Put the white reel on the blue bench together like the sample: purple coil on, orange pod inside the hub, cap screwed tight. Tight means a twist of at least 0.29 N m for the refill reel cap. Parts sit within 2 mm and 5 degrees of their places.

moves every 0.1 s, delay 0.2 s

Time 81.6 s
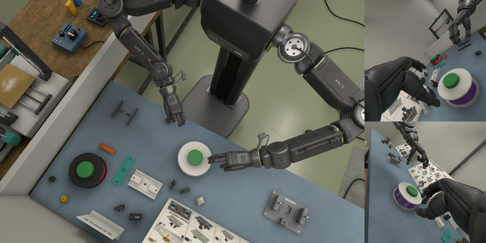C572 R497724328515589457529455416026t513520604i520559605m506559606r492534556l482533550e434678422 L534716288450587496586550507080t513507604i520414605m505414605r492466556l482467550e643679319

done
